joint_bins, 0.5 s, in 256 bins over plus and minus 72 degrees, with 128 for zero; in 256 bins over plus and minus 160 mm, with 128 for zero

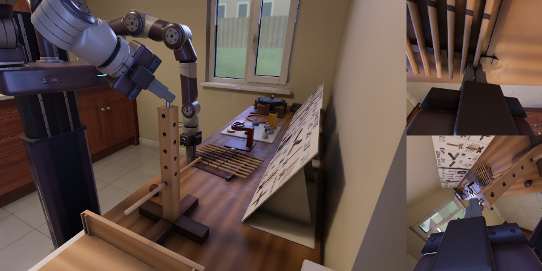R joints 7 53 5 75 -116 -64 159, 594 -76 370, 16 79 -59, -37 -51 -78, 0. L joints 12 77 16 83 -1 4 -16, 419 266 15, 0 0 -100, -7 -100 0, 9. Torso joints 888. Base. Camera 921 -453 469, -49 79 -37, 85 53 2

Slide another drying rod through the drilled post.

128 128 128 128 128 128 128 1 126 114 128 138 124 131 124 0 128 128 128 128
